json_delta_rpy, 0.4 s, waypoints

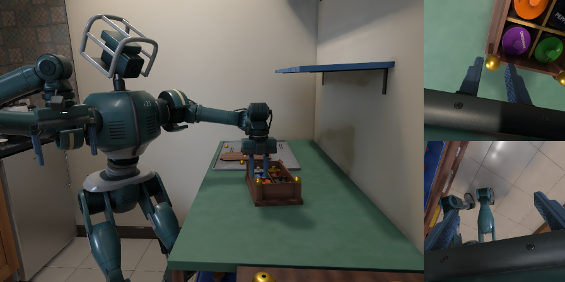R 372 -273 270, 0 0 -100, 0 -100 0, 110. L 482 279 113, 0 0 -100, 59 81 0, 33. Base. Camera 1141 -403 443, -78 58 -22, 60 79 -5

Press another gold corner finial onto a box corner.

{"right": {"position": {"x": -0.2, "y": 0.2, "z": 0.0}}, "left": {"position": {"x": -79.3, "y": 114.9, "z": 0.7}, "rotation": {"roll": 1.1, "pitch": 1.7, "yaw": 13.8}}}
